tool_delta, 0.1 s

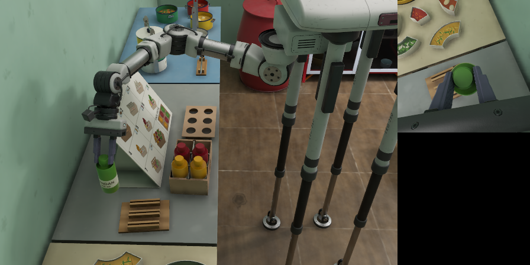R -303 820 843, -10 82 -57, -99 -1 17, 31. Base. Camera 1065, -2 65 76, 100 3 0

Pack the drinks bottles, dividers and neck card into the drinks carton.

R484465469504500494491 B500500500
